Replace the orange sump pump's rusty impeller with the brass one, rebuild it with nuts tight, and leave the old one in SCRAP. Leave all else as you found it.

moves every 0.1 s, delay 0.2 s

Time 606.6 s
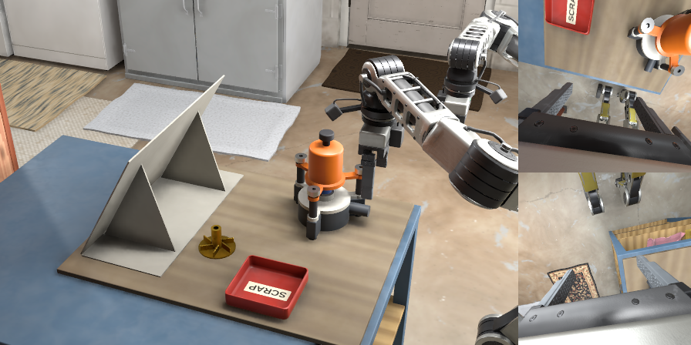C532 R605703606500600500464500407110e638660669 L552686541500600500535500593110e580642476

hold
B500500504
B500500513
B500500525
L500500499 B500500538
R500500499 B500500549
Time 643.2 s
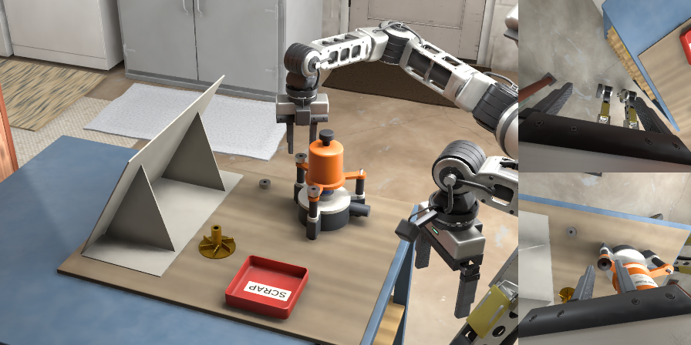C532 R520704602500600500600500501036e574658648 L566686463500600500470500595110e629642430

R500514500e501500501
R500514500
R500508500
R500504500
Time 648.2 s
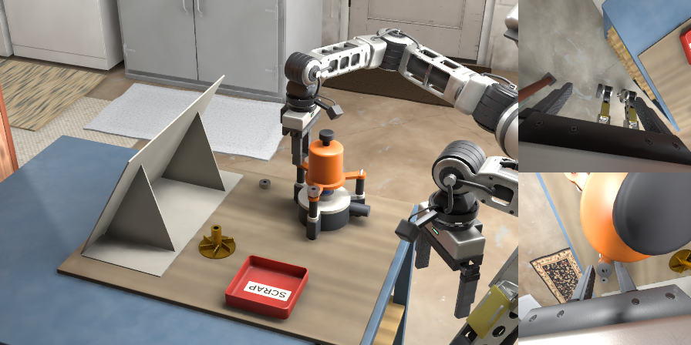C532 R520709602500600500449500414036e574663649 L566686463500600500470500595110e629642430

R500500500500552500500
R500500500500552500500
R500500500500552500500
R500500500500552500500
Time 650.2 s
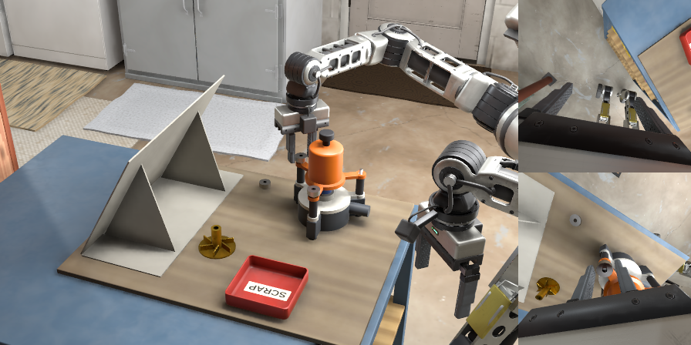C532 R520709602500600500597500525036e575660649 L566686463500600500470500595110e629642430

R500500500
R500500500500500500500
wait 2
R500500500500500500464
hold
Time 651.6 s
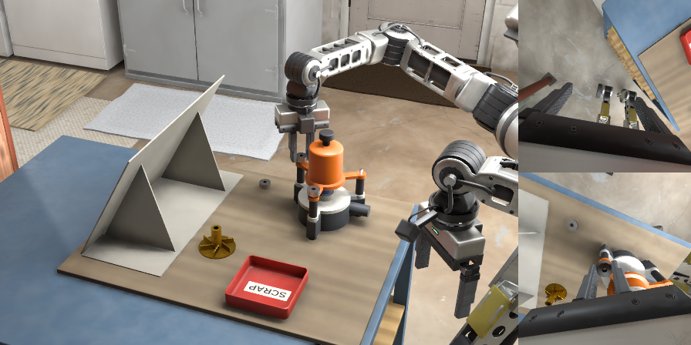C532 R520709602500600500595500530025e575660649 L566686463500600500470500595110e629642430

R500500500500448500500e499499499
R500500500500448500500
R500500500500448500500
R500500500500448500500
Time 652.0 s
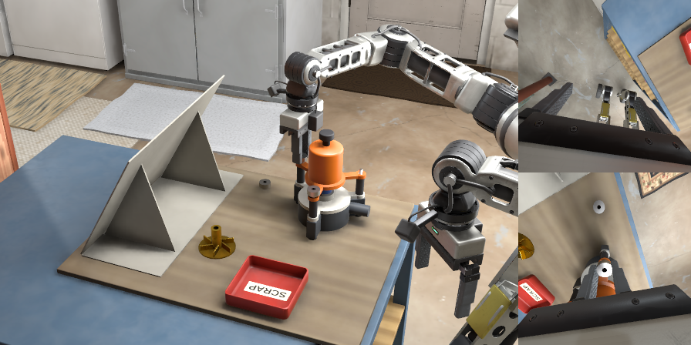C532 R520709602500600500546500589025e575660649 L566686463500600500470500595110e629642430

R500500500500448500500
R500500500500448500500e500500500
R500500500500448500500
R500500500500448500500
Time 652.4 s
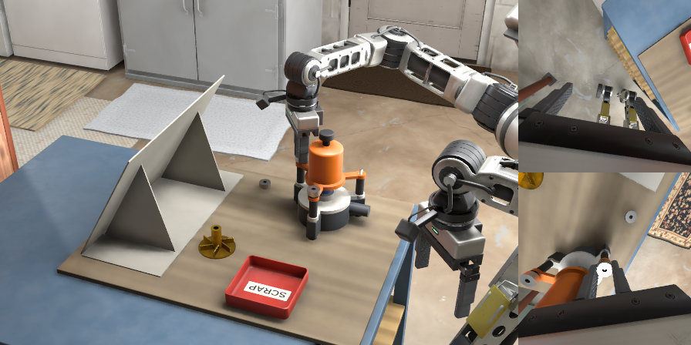C532 R520709602500600500470500595025e574662649 L566686463500600500470500595110e629642430

R500500500500448500500
R500500500500448500500e500500500
R500500500500448500500
R500500500500448500500
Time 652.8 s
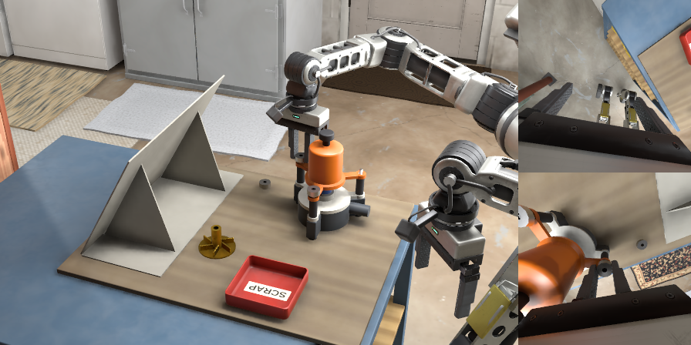C532 R520709602500600500411500546025e574662649 L566686463500600500470500595110e629642430

R500500500500448500500
R500500500500448500500e500500500
R500500500500448500500
R500500500500448500500
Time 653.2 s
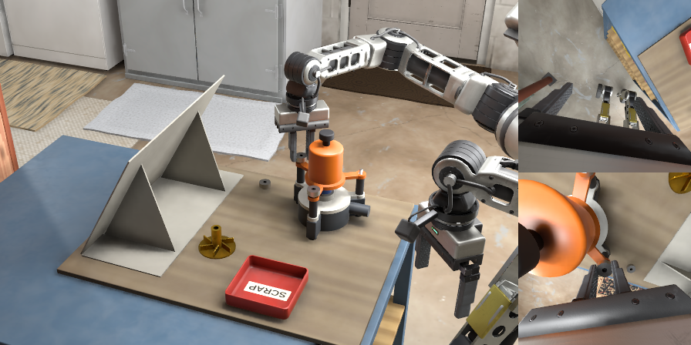C532 R520709602500600500405500470025e574663649 L566686463500600500470500595110e629642430

R500500500500448500500
R500500500500448500500e500500500
R500500500500451500500
R500500500500469500500
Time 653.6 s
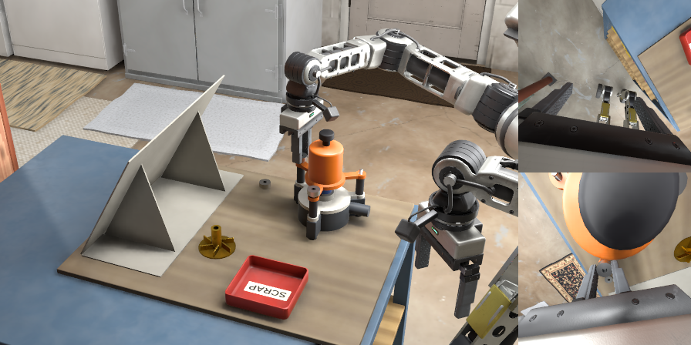C532 R520709602500600500453500412025e574663649 L566686463500600500470500595110e629642430

hold
hold
hold
R500500500500500500511
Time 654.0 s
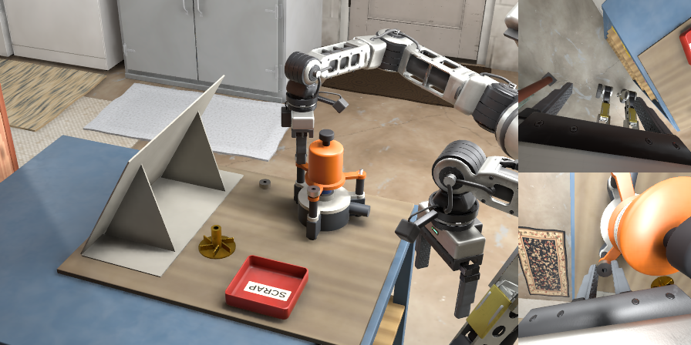C532 R520709602500600500499500400025e574663649 L566686463500600500470500595110e629642430

hold
hold
hold
hold
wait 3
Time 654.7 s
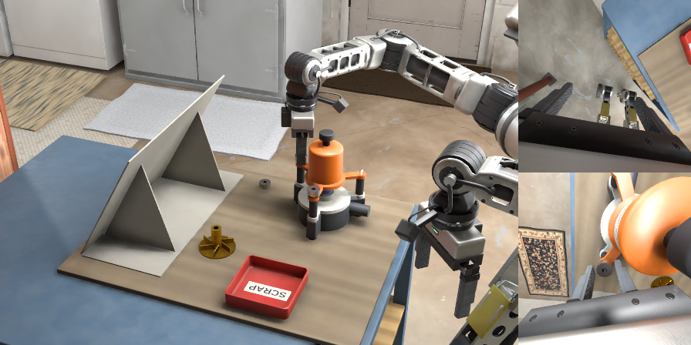C532 R520709602500600500499500400036e574663649 L566686463500600500470500595110e629642430

R500500500500512500500
R500500500500532500500
R500500500500547500500e501497500
R500500500500551500500
R500500500500552500500
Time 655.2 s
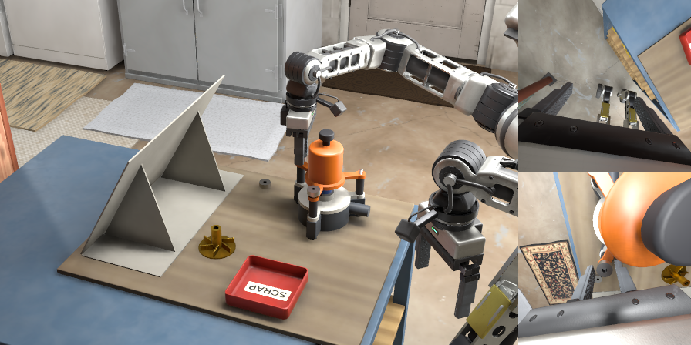C532 R520709602500600500467500405036e574663649 L566686463500600500470500595110e629642430

R500500500500552500500
R500500500500552500500e501496500
R500500500500552500500
R500500500500552500500
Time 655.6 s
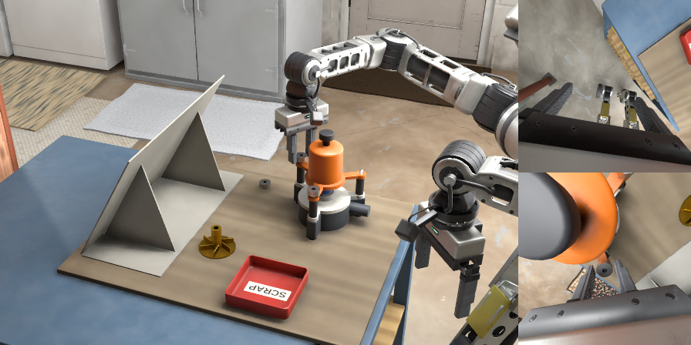C532 R520709602500600500410500456036e574663649 L566686463500600500470500595110e629642430

R500500500500552500500
R500500500500552501500
R500500500500552501500
R500500500500552500500e501496500
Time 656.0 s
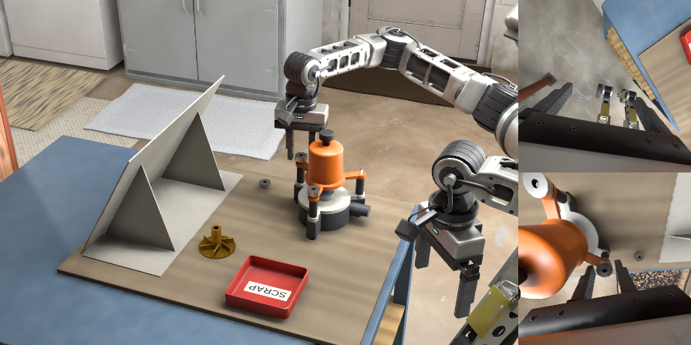C532 R520709602500600500405500533036e574662649 L566686463500600500470500595110e629642430

R500500500500552500500
R500500500500552500500
R500501500500552500500
R500500500500552500500
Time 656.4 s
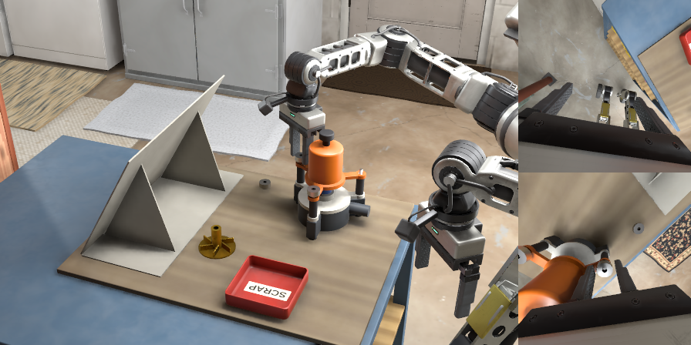C532 R520709602500600500456500590036e574661649 L566686463500600500470500595110e629642430

R500500500500552500500e501497500
R500500500500552500500
R500499500500552500500
R500500500500552500500
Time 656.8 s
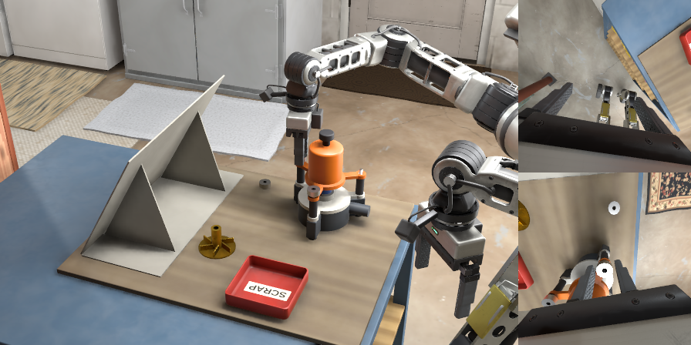C532 R520709602500600500533500594036e574661649 L566686463500600500470500595110e629642430

R500500500500552500500e501496500
R500500500500552500500
R500500500500552500500
R500500500500540500500
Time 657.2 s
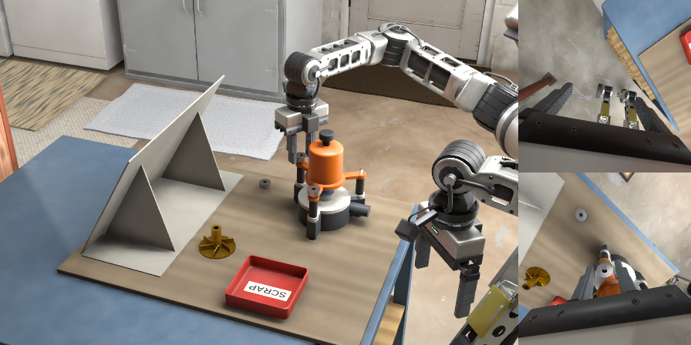C532 R520709602500600500590500543036e575660649 L566686463500600500470500595110e629642430

R500500500500519500500
hold
hold
R500500500500500500464
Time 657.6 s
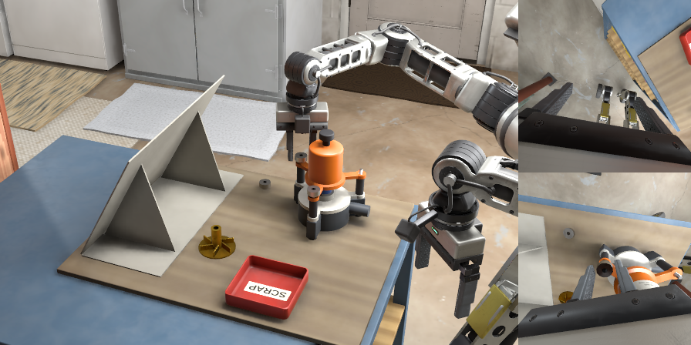C532 R520709602500600500600500498036e575660649 L566686463500600500470500595110e629642430

hold
hold
hold
R500500500500496500500
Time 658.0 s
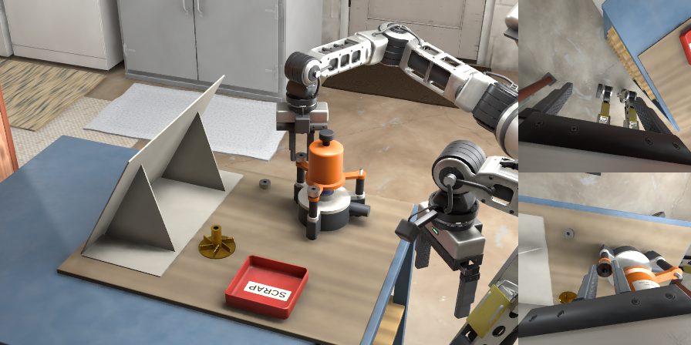C532 R520709602500600500600500498025e575660649 L566686463500600500470500595110e629642430

R500500500500478500500
R500500500500459500500e500498499
R500500500500450500500
R500500500500448500500
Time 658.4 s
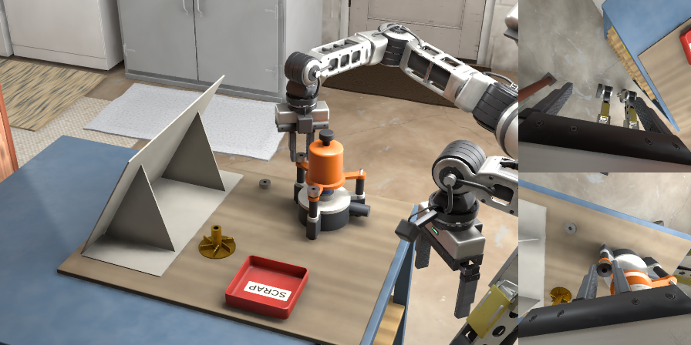C532 R520709602500600500598500521025e575660649 L566686463500600500470500595110e629642430

R500500500500448500500
R500500500500448500500
R500500500500448500500
R500500500500448500500e500499500
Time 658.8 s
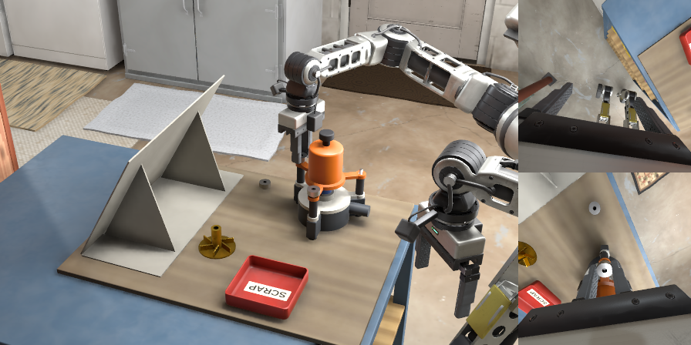C532 R520709602500600500555500584025e575660649 L566686463500600500470500595110e629642430

R500500500500448500500
R500500500500448500500
R500500500500448500500
R500500500500448500500
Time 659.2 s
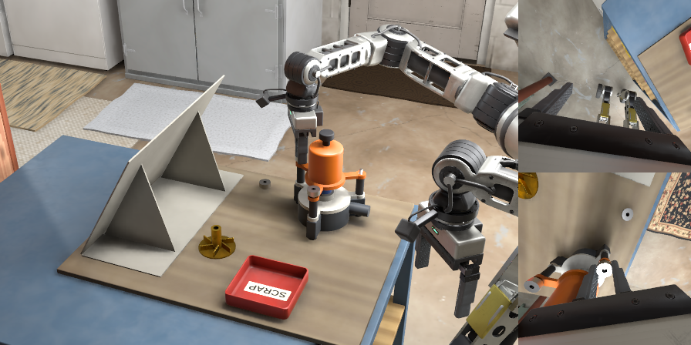C532 R520709602500600500480500598025e574661649 L566686463500600500470500595110e629642430

R500500500500448500500e500500500
R500500500500448500500
R500500500500448500500
R500500500500448500500
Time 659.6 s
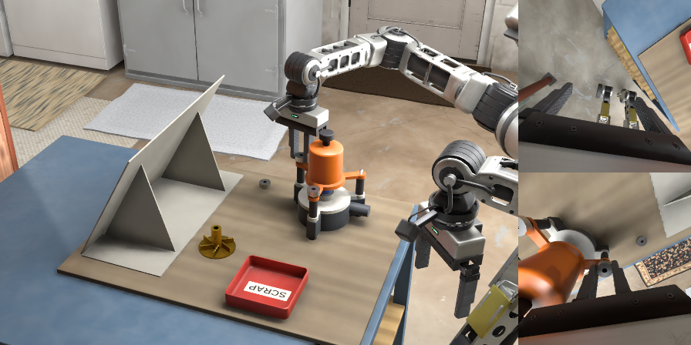C532 R520709602500600500416500555025e574662649 L566686463500600500470500595110e629642430

R500500500500448500500e501498500
R500500500500448500500
R500500500500448500500
R500500500500448500500
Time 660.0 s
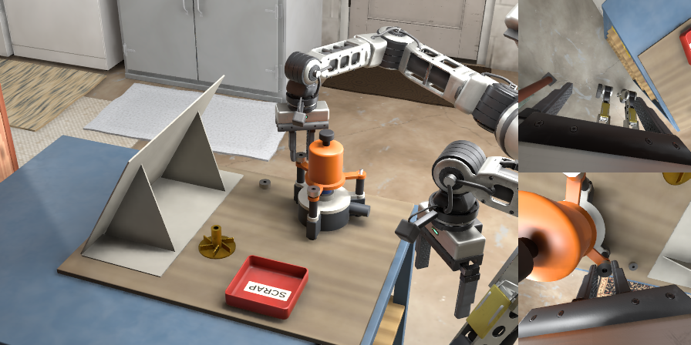C532 R520709602500600500402500480025e574662649 L566686463500600500470500595110e629642430

R500500500500448500500
R500500500500447500500
R500500500500447500500e500499500
R500500500500448500500
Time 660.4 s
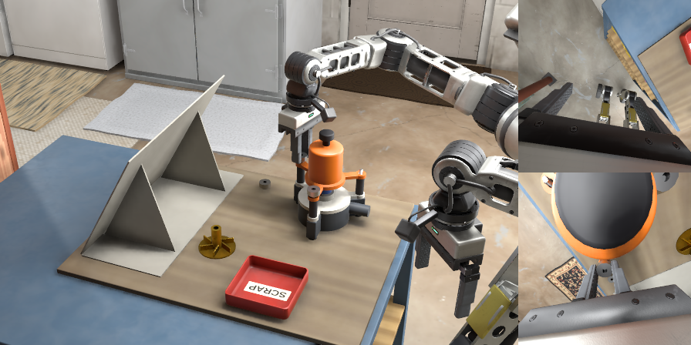C532 R520709602500600500445500416025e574663649 L566686463500600500470500595110e629642430

R500500500500448500500
R500500500500452500500
R500500500500470500500
R500500500500489500500
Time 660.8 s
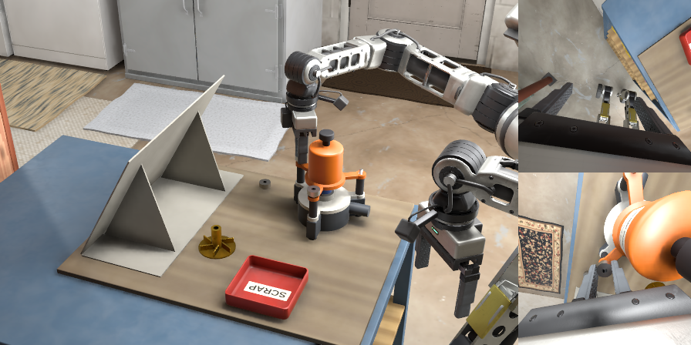C532 R520709602500600500520500402025e574663649 L566686463500600500470500595110e629642430

hold
hold
R500500500500500500511
hold
hold
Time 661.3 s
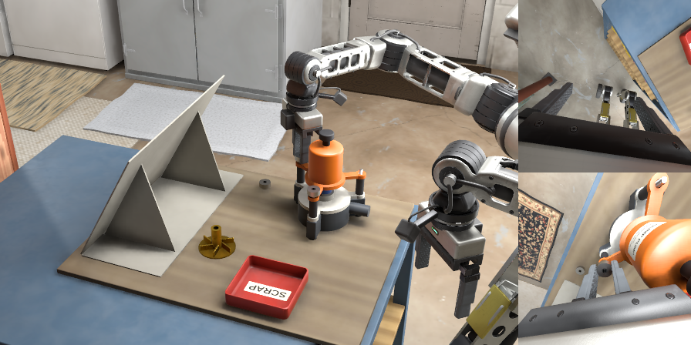C532 R520709602500600500537500407025e574664649 L566686463500600500470500595110e629642430

hold
R500500500500504500500
R500500500500522500500
R500500500500541500500e500496499
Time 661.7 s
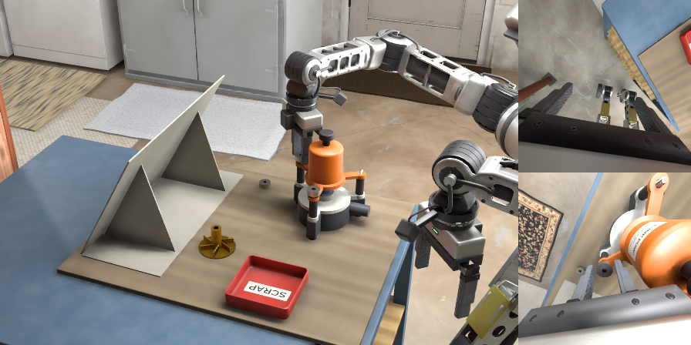C532 R520709602500600500537500407036e574664649 L566686463500600500470500595110e629642430

R500500500500550500500
R500499500500552500500
R500500500500552500500
R500500500500552500500
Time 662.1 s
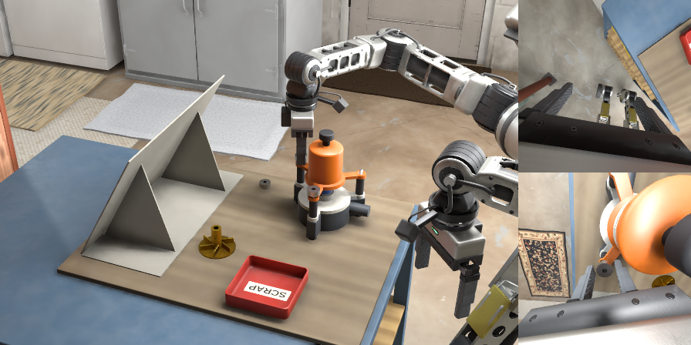C532 R520708602500600500487500401036e574663649 L566686463500600500470500595110e629642430

R500500500500552500500e501496500
R500500500500552500500
R500500500500552500500
R500501500500552500500
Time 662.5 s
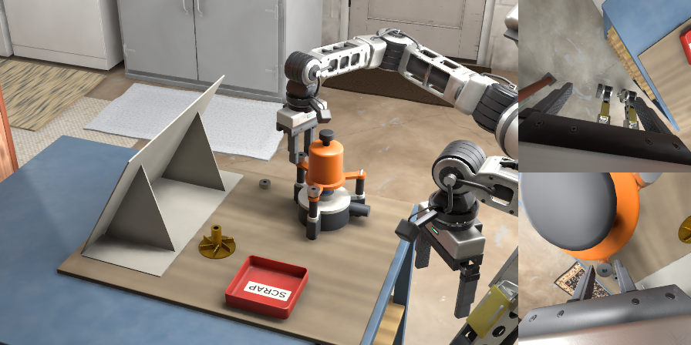C532 R520709602500600500420500440036e574662649 L566686463500600500470500595110e629642430

R500500500500552500500
R500500500500552500500e501497500
R500500500500552500500
R500500500500552500500
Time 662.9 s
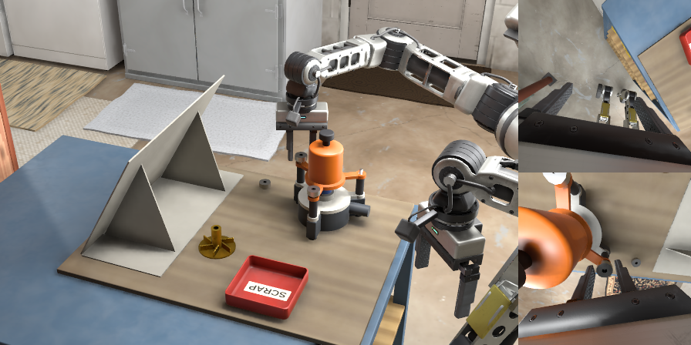C532 R520709602500600500401500514036e574662649 L566686463500600500470500595110e629642430

R500500500500552500500
R500500500500552500500e501496500
R500500500500552500500
R500499500500552500500
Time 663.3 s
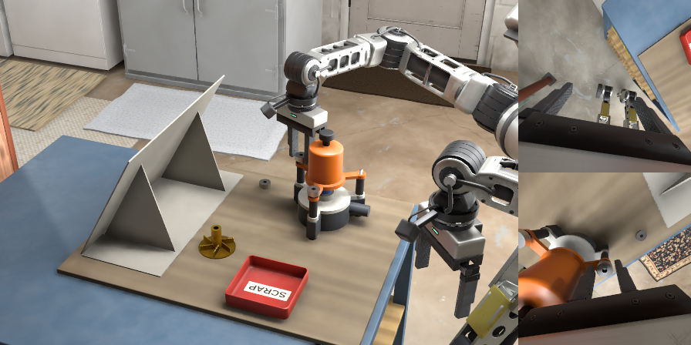C532 R520709602500600500440500580036e574662649 L566686463500600500470500595110e629642430

R500500500500552500500
R500500500501552500500
R500500500501552500500e501497500
R500500500500552500500
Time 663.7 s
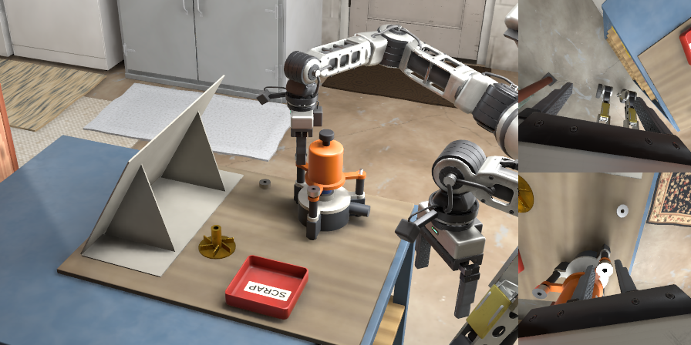C532 R520708602500600500514500599036e574661649 L566686463500600500470500595110e629642430

R500500500500552500500
R500500500500552500500
R500500500500552500500e501496500
R500500500500552500500
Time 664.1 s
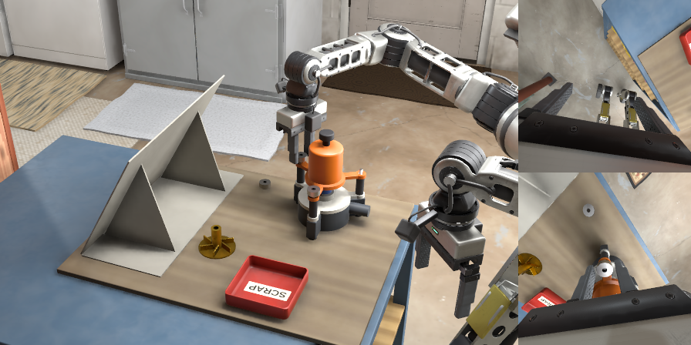C532 R520708602500600500580500560036e574660649 L566686463500600500470500595110e629642430

R500500500500551500500
R500501500500548500500
R500500500500530500500
R500500500500511500500
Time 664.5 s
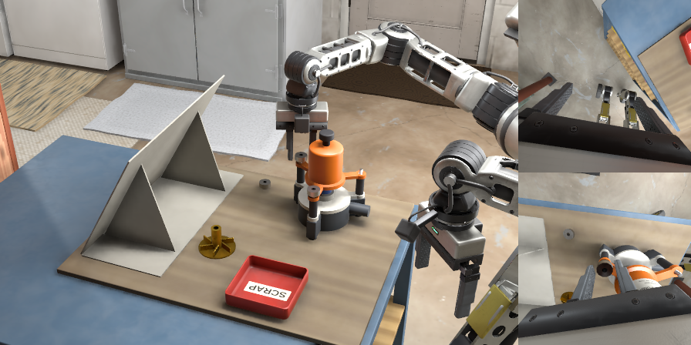C532 R520708602500600500599500487036e575659649 L566686463500600500470500595110e629642430

hold
R500500500
R500500500500499500464
hold
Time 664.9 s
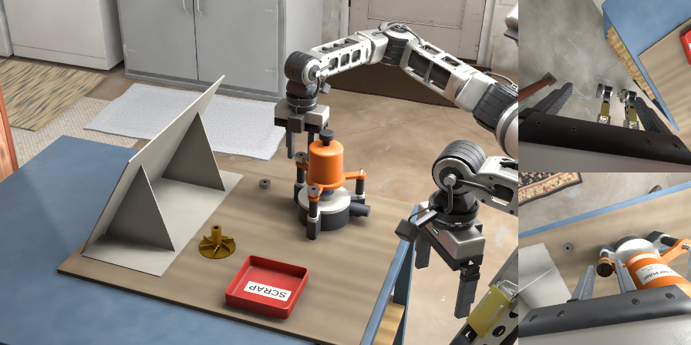C532 R520709602500600500592500460036e575659649 L566686463500600500470500595110e629642430

R500500500500500500500
hold
R500500500500496500500
R500500500500478500500
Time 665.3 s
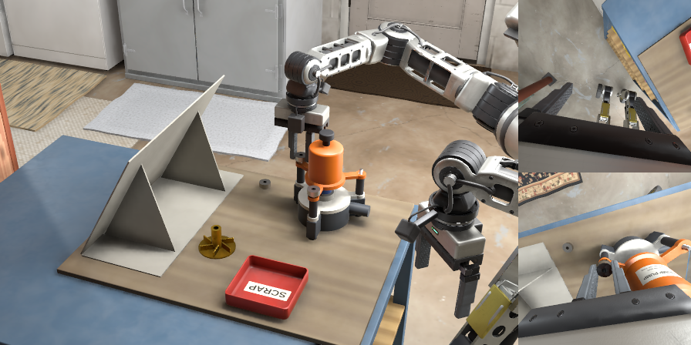C532 R520708602500600500592500461025e575659649 L566686463500600500470500595110e629642430

R500500500500458500500e500498499
R500500500500449500500
R500500500500447500500
R500500500500447500500
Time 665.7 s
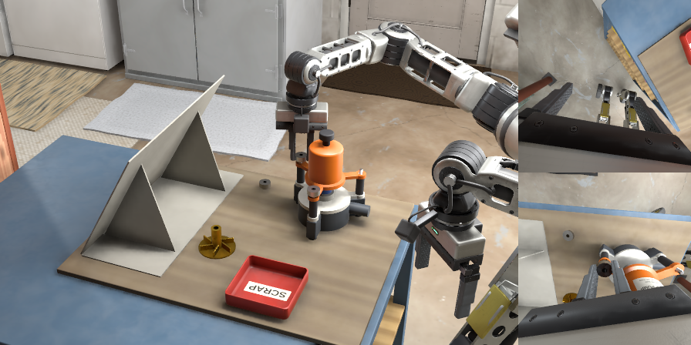C532 R520708602500600500600500502025e575659649 L566686463500600500470500595110e629642430

R500500500500447500500
R500500500500447500500
R500500500500447500500e500499500
R500500500500446500500
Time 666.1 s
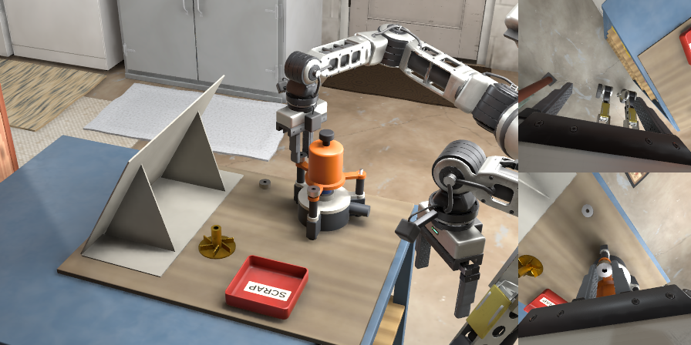C532 R520708602500600500568500573025e574660649 L566686463500600500470500595110e629642430

R500500500500446500500
R500500500500447500500
R500500500500447500500
R500500500500447500500e500500500
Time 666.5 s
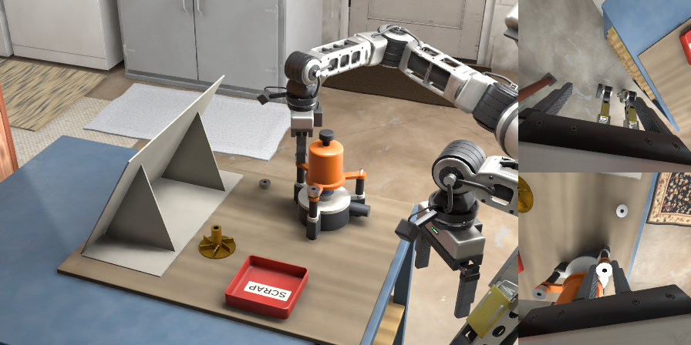C532 R520708602500600500494500600025e574661649 L566686463500600500470500595110e629642430

R500500500500447500500
R500500500500447500500
R500500500500447500500
R500500500500447500500e501498500
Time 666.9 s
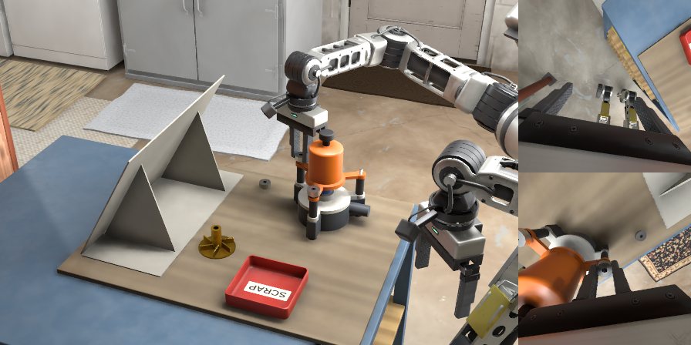C532 R520708602500600500425500566025e574661649 L566686463500600500470500595110e629642430

R500500500500447500500
R500500500500446500500
R500500500500446500500
R500499500500447500500
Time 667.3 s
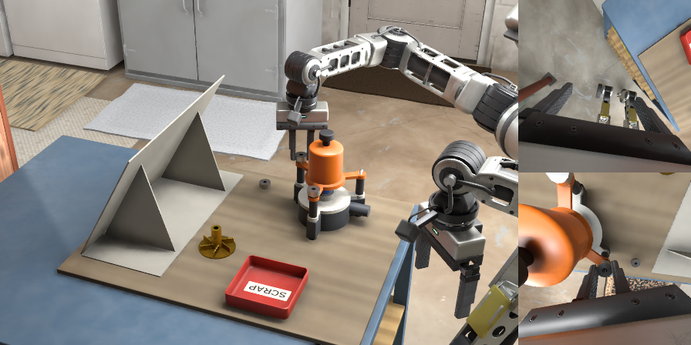C532 R520708602500600500400500491025e574662649 L566686463500600500470500595110e629642430

R500499500500447500500
R500499500500447500500e500499500
R500498500500447500500
R500498500500447500500
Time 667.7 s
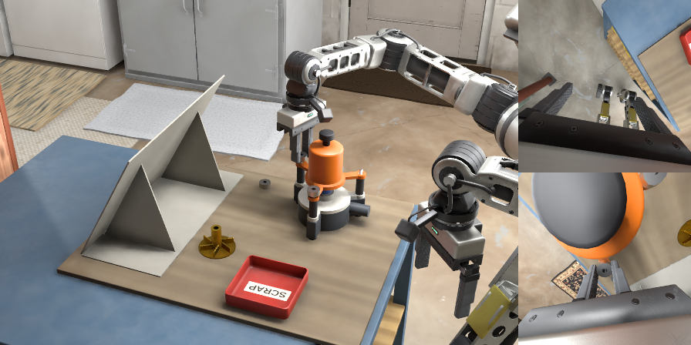C532 R520708602500600500437500422025e574663649 L566686463500600500470500595110e629642430

R500499500500450500500
R500500500500469500500
R500500500500489500500
hold
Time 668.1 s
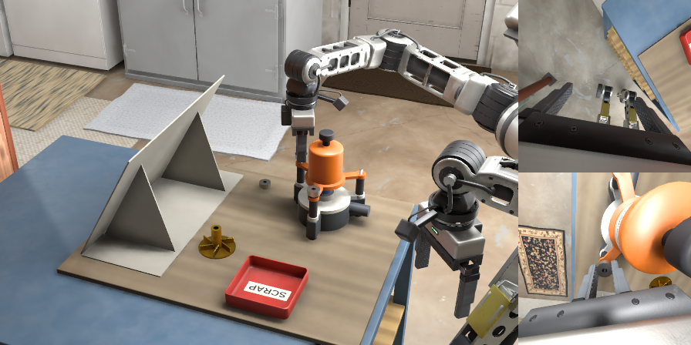C532 R520708602500600500506500400025e574663649 L566686463500600500470500595110e629642430

hold
R499490500500504500500
R496480500500509500500
R489479502500524500500e495489492
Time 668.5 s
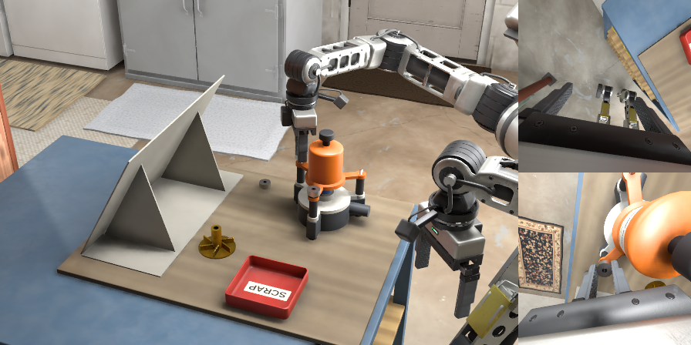C532 R520707602500600500509500400025e574664649 L566686463500600500470500595110e629642430

R483484504500540500500e493488489
R480493504500547500500e492493489
R480502504500548500500e492497490
R480515504500548500500e492501491
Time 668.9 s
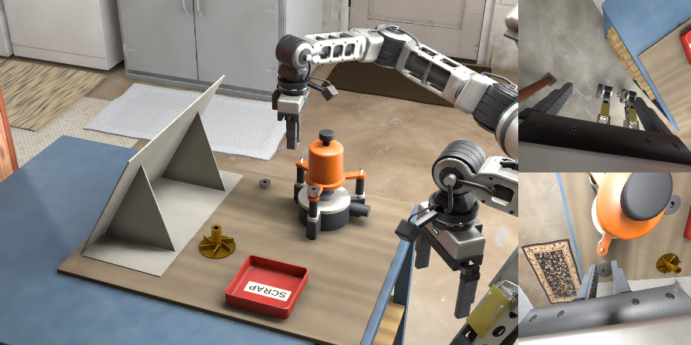C532 R515699603500600500466500406025e572660646 L566686463500600500470500595110e629642430

R480526504501548500500e491506491
R479533504501548500500e491508491
R479535504500549501500e491508491
R480536504500549501500
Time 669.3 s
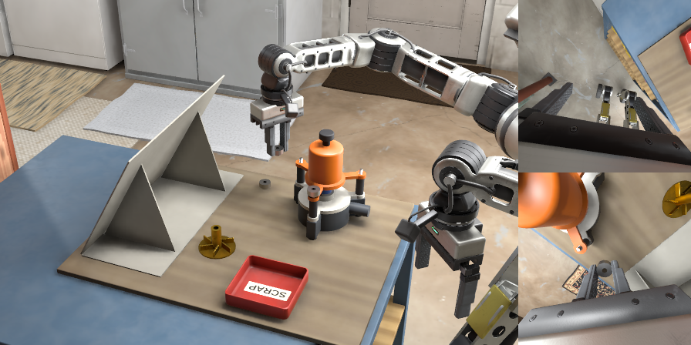C532 R506707605501600500412501453025e568660641 L566686463500600500470500595110e629642430

R480535504500548501500
R480535503500547501500
R482535503500544501500
R489531502500528500500
